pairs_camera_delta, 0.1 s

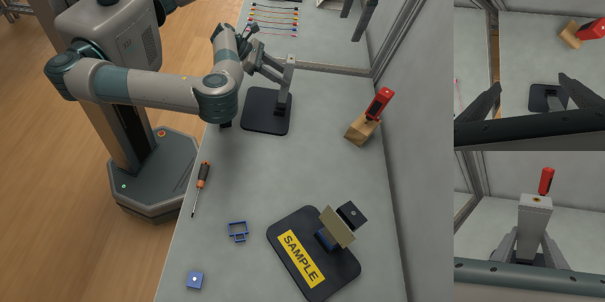R 208 -260 991, 85 43 32, -20 81 -55, 50. L 411 -419 931, -1 57 82, 3 82 -57, 128. Base. Camera 850, 1 -56 -83

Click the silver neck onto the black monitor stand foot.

R: position x=+0 y=+4 z=+7 rotation rx=-0.1 ry=+0.2 rz=-0.1 grip=-10 | L: position x=+0 y=+0 z=+0
